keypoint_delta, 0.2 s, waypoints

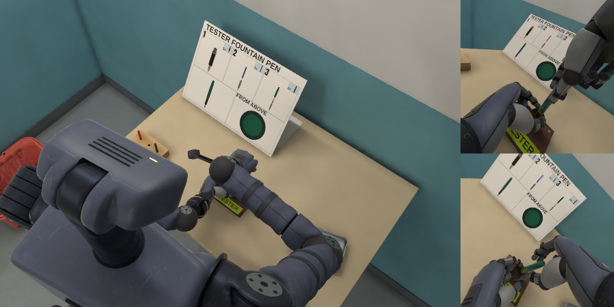R 18 1138 637, 0 100 0, 47 0 88, 22, tips 14 28 124, 23 65 126, 6 66 126, -10 41 65, -22 39 58. L 13 1211 635, 84 50 23, 26 0 -96, 9, tips 15 -29 125, 16 -64 126, 6 -43 73, -10 -41 65, -22 -40 58. Base. Camera 1274, 0 85 53, 100 0 0

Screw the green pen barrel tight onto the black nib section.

R501500499517500500479500501t500500500i501500500m500500500r500499501l501500501 L500500500501500496499500505t500500500i500500500m500499501r500500500l501500501 B500500500
